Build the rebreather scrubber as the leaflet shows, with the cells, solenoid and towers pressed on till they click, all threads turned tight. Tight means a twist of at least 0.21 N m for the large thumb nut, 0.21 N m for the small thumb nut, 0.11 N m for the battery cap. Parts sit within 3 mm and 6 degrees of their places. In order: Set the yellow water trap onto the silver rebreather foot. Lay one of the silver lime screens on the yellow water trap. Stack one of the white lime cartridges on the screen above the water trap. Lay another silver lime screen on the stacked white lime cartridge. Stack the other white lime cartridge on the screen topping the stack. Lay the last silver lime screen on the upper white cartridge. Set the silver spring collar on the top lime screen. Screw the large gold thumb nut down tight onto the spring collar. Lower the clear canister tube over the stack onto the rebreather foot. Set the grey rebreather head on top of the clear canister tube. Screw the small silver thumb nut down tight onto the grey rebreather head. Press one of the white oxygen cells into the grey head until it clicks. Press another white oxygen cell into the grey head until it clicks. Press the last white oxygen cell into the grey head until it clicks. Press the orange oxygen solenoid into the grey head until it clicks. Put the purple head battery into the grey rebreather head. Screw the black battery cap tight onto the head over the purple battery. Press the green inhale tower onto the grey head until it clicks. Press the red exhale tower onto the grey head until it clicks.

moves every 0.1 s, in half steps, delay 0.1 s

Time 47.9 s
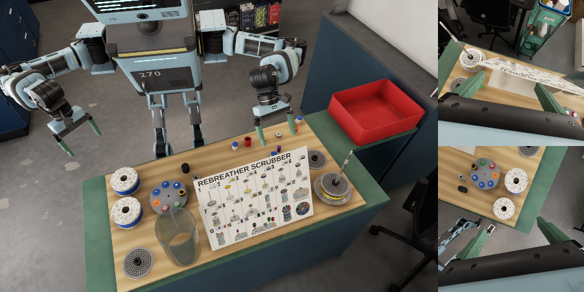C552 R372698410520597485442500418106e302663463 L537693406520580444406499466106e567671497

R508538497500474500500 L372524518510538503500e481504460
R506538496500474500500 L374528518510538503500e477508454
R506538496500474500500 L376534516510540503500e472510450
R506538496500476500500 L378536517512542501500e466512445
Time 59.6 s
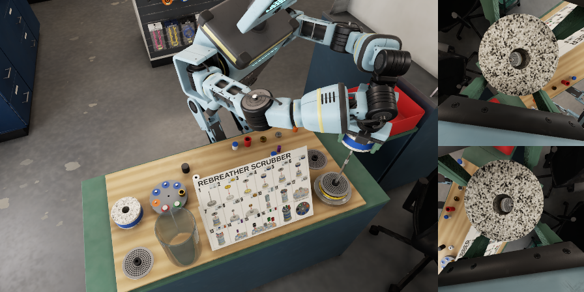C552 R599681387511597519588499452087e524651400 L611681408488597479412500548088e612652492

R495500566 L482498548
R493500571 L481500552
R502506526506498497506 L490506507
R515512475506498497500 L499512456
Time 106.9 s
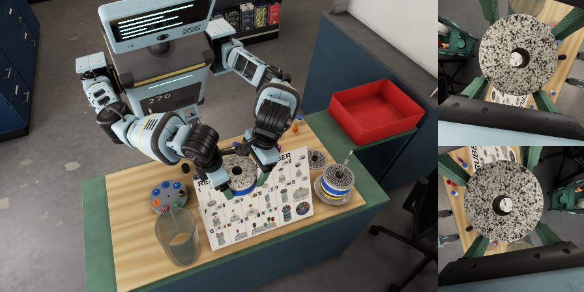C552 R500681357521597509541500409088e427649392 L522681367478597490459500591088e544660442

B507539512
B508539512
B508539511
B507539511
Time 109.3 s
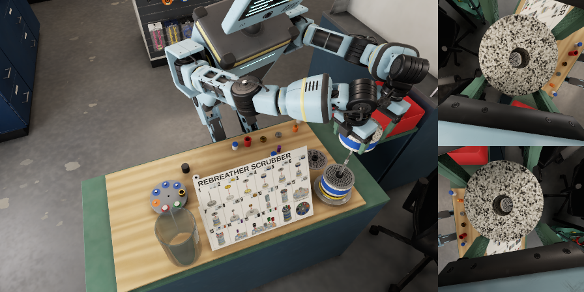C552 R595681391519597512554500416088e516649414 L615681404480597487445500584088e625660481

hold
hold
hold
hold
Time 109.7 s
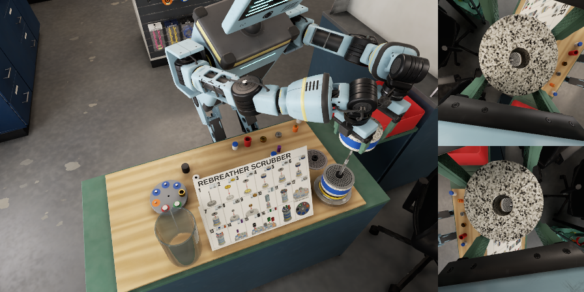C552 R595681391519597512554500416088e517649414 L615681404480597487445500584088e625660481

R488498523 L470498510e511502509
R467498538 L447500524e524502522
R456500543 L437500529e524496522
R488504523502498497506 L469504509500500504506e510494514
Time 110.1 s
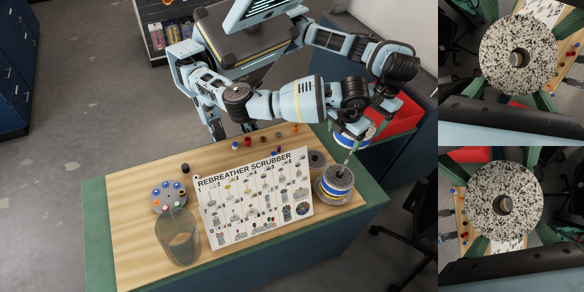C552 R588682396519597512554499416087e506651406 L608681409480597487445500583087e630660485

R535510494 L516512479
R554512482502498497500 L537514467
R546504487 L528506470
R528496497 L509496482
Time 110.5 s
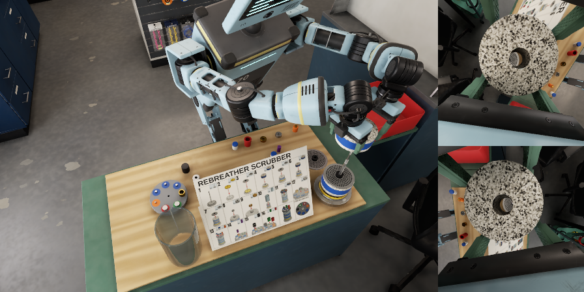C552 R595684392518597513554501416087e515651412 L614684405479597487445499584087e628659484

L496494491
R511496509 L493496493
hold
hold
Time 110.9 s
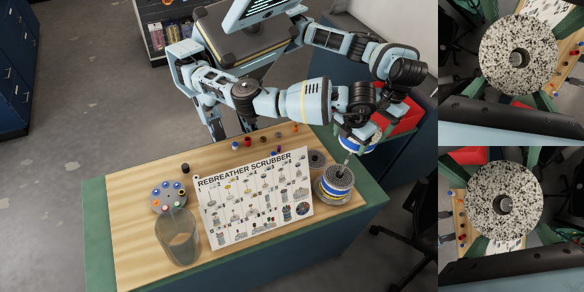C552 R595684391519597512554500416087e516651413 L615684404480597487445500584087e627658483

R508496510
R508496510
R509514508 L492516495
R511540509 L493542493
R511570509 L493570493
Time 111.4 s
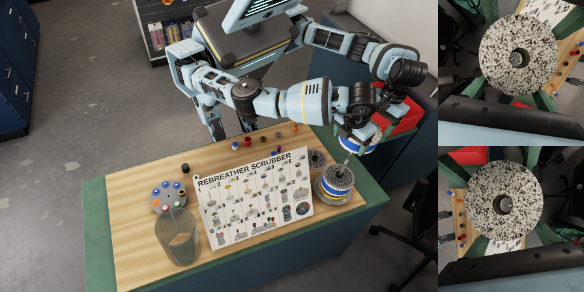C552 R596686391519597512554500416087e516654412 L615686404480597487445500583087e628661484

R511590509 L493588493
R508600510e482552479 L490598494
R508600510 L489600495e510552511
R507600511 L489600495e505548510
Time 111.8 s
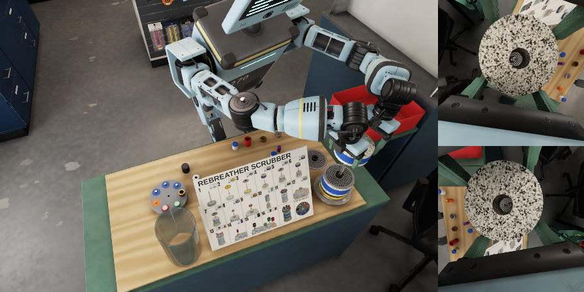C552 R596704391519597512554500416087e513662409 L616704404480597487445500583087e630670485

R508600510 L492600495
R508586510 L492586495
R508568510 L492568495
R507542511 L489542495
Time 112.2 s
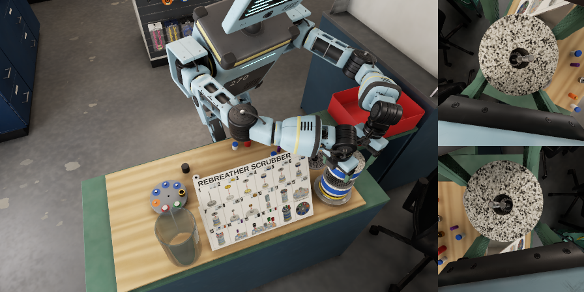C552 R596725391519597512554500416087e512673408 L616725404480597487445499583087e631681487

R507524511 L489522495
R510508511 L492508495
R510504511 L492502495
hold
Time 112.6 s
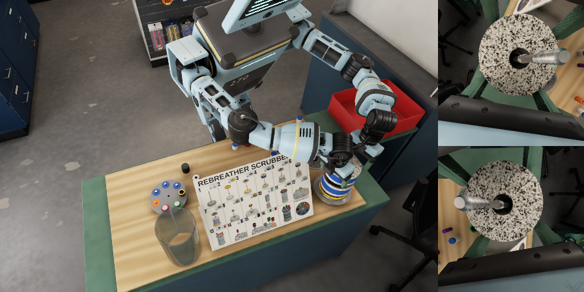C552 R596732391519597512554500416087e512677408 L616732404480597487445500583087e631684488

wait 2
L490496494
R507502511 L489500495
R507506511 L489504495
R507508511 L489506495
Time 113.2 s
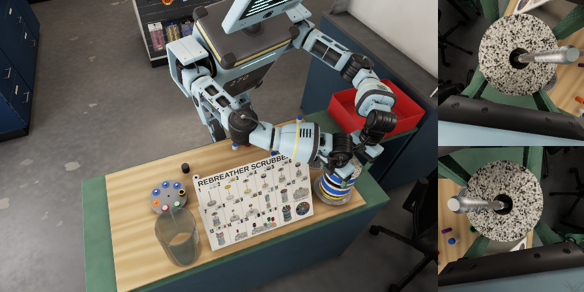C552 R596733391519597512554500416087e512678408 L616733404480597487445500583087e631685488

R508506510 L489504495
R508506510 L490504494
R508506510 L490504494
R508508510 L490504494
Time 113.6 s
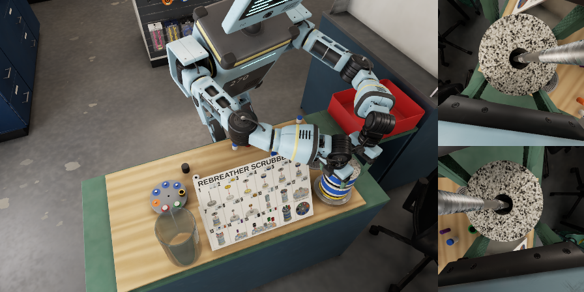C552 R596735391519597512554500416087e512679408 L616735404480597487445500583087e630686488

R508508510 L490504494
R508506510 L490504494
R510506511 L492504495
hold
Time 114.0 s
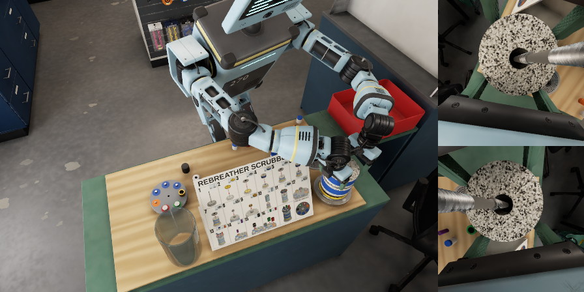C552 R596737391519597512554500416087e512680409 L616737404480597487445500583087e630687488

hold
R508498510500498496523 L490496494498500503523
hold
hold
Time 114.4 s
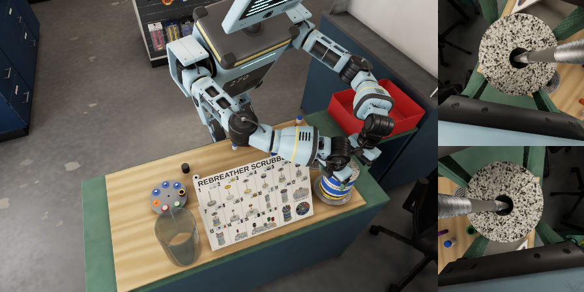C552 R597737393520597512555499416104e512680409 L615737404479597487445500583100e630687488

hold
L500500500
R497478498 L502480501
R495450497 L505450503
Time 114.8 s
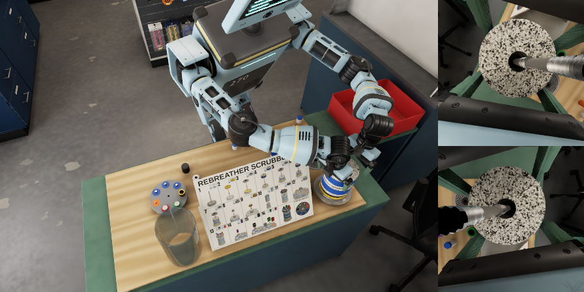C552 R597737393521597513555499417110e512679408 L615736404479597486445499583110e630686488

R492436495 L508434505
R487438494 L511438509e515464507
R488450493 L514452509
R490466494e493476493 L510466506
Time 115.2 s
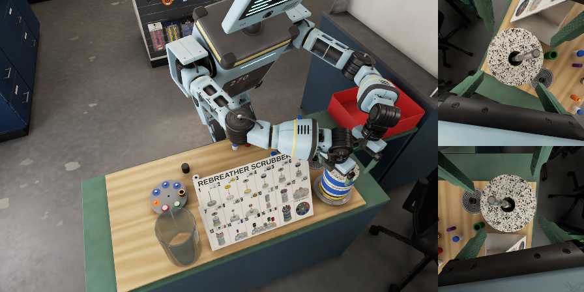C552 R594724391521597512555499416110e509673406 L617723405479597486445500583110e633680489

R495484497 L505482503
hold
hold
R500500500
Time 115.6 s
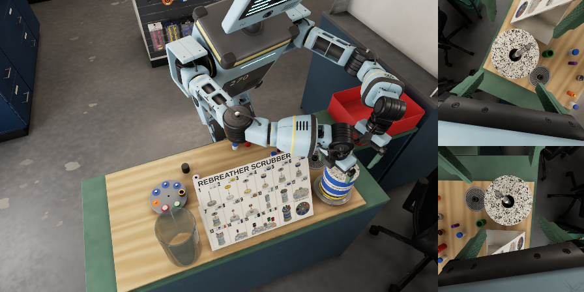C552 R594720391521597513555499417110e508671405 L618720406478597486445500583110e633678489

R500498500 L500500500500500500460
R498478499500506500500 L491490514499494502460
R494450498500514500500 L480476532497486505460
R484428499500520500500 L467484552492478509460
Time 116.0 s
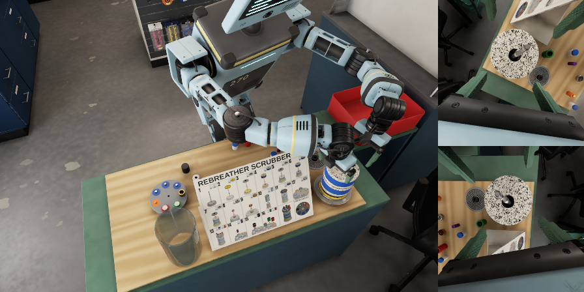C552 R594719391521597512554499416110e508671405 L617719407478597486443499582090e634679490

R472420499500528500500 L455506568490472512470
R456420498500534500500e447458476 L449524577486466515500
R434424496500538500500e427458470 L445540579483460515500
R414430493500544500500e410466470 L446560577480454516500
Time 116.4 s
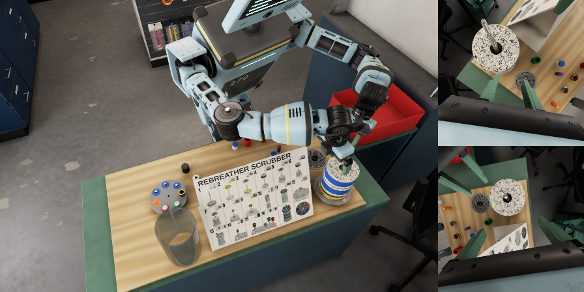C552 R586700390524597507532499405110e496660399 L607720423475592471425501566046e646688512

R400444494501550498500e402474471 L456580567478452517500
R393456494503552499500e391478478 L466594550476454516500
R388470493502554501500 L477606533478458512500
R387478492502554501500 L487606520480464509500
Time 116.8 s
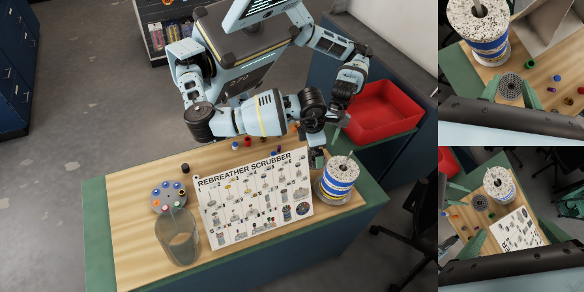C552 R564688389526597498494499400110e473655394 L598739435480583448407500536046e647702532

R384486493500554500500 L496590510485472505500
R382488492500552500500 L499566502490482501500
R382490492502550501500e396496515 L500542500
R381490494502548501500e396496522 L503524499
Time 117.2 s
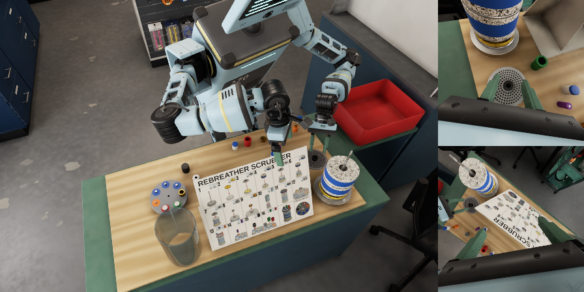C552 R542685387524596488460499408110e455655395 L597756437488577437402500519046e643711537

R383490495502544501500 L503510499500500500500
R390490495500538500500
R411492496500530500500 L500502500
R436494497502520501500
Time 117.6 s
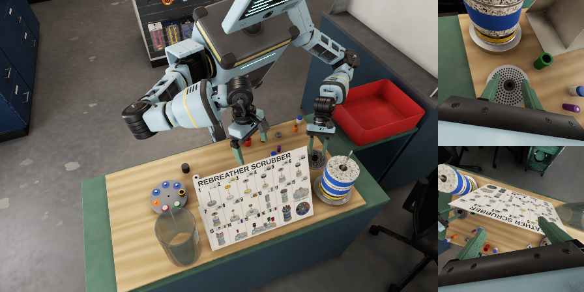C552 R514682386519596481430500429110e429656402 L597759437488577437402500518046e642713538

R461498499502510501500
R479498499499504502500
R491500499499502502500
hold
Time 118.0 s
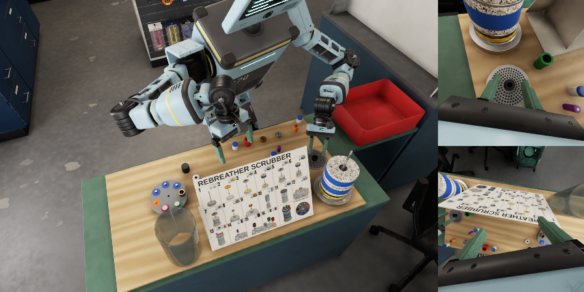C552 R506682386517596479425499434110e425657404 L597759437489577437402500518046e642713538

R498500499
hold
hold
L498528499
L498552499e490514501
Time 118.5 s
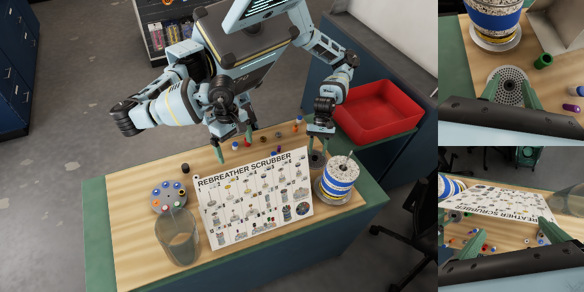C552 R505682386517596479424499434110e425657404 L597759437489577437402500518046e642713538

L499542502501500503500
L500518500
L500506500500500500500
hold
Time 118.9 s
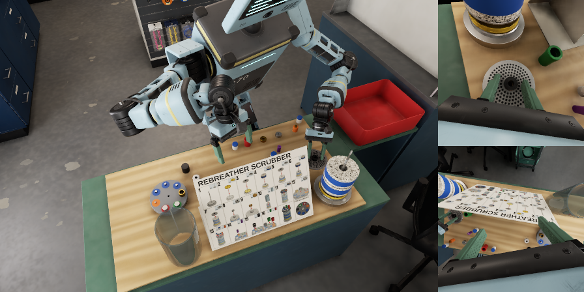C552 R505682386517596479425499434110e425657404 L597767437488577437402499518046e640715538

hold
L500500500500500500475
hold
hold
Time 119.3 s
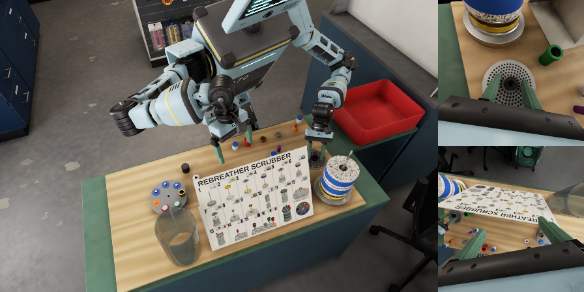C552 R505682386517596479425499434110e425657404 L597767437488577437402499518029e640715538

hold
hold
hold
hold
L500500500500500500490
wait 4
L500468500
L500434500500496500500
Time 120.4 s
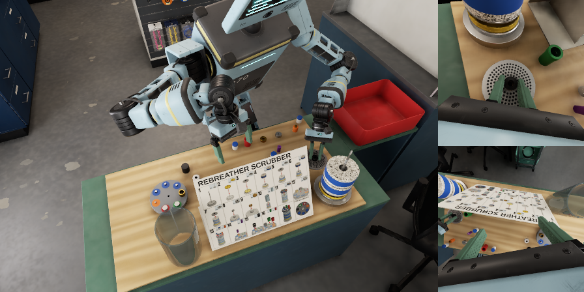C552 R505682386517596479425499434110e425657404 L597767437488577437402499518027e640715538

L502406497500488500500
L502392497500482500500
L504380493500476500500e513470464
L505380492500472500500e510468450
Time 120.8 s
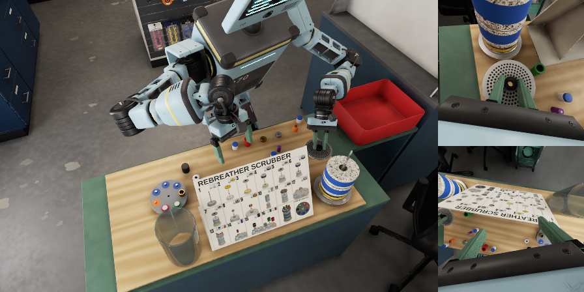C552 R505682386517596479425499434110e425657404 L597745437494577436400499508027e643710536

L507380488500470500500e504468437
L508382484500468500500e499464426
L508384476500468500500e494456416
L509384470500470500500
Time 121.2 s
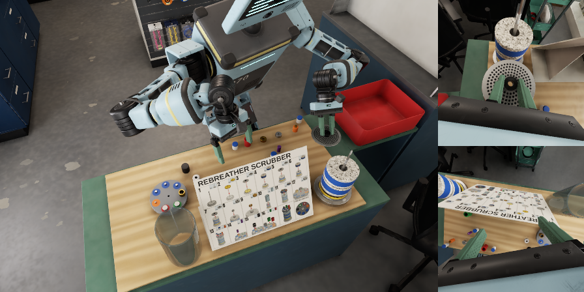C552 R505681386517596479425499434110e425657404 L599716433511577437402499482027e644700518

L511390460500474500500
L513394449500480500500
L514406433500488500500
L516418418
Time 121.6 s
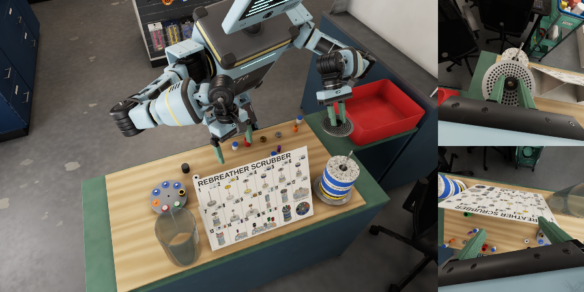C552 R505682386517596479424499434110e425657404 L602693422520577440406499467027e640688500

L518436405
L519452399e469452448
L518478412
L514496433
